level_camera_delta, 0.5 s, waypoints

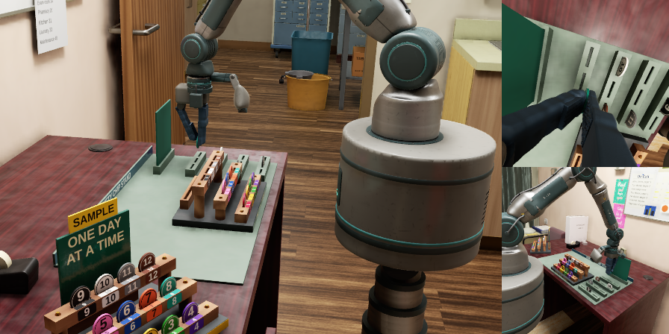R -123 526 1625, 0 100 0, 99 0 -14, 2. Base. Camera 616, 1 35 94, 100 -3 0

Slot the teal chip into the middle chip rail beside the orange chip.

R558450398500500500498 B500500500
